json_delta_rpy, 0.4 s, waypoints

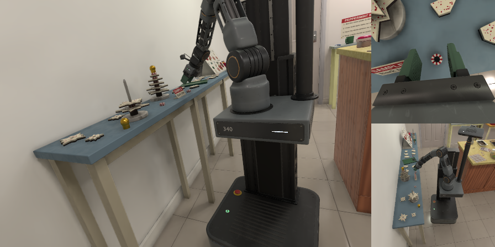R -171 -446 934, 4 -69 -72, -100 -6 0, 48. Base. Camera 752 226 1042, -74 -60 -32, -57 80 -20

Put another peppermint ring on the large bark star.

{"arm": {"position": {"x": -0.4, "y": -2.6, "z": -50.7}, "rotation": {"roll": 0.0, "pitch": 0.0, "yaw": 0.1}, "grip": 0.44}}
